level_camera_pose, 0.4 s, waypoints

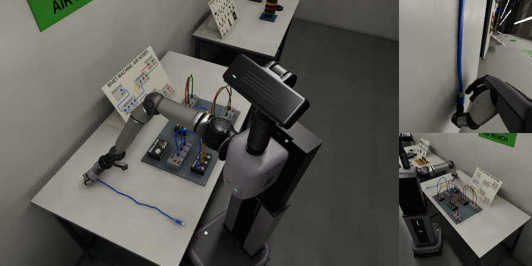R -463 1110 676, -63 72 31, -44 0 -90, 16, tips 14 20 91, 14 59 91, 5 37 62, -8 34 55. Base. Camera 1118, 3 76 65, 100 -4 0
R384777419437572531456500410016t500500500i500500500m500500500r500500500 B500500500

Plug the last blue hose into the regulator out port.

R384780419437572530457500410016i500499500r500500499
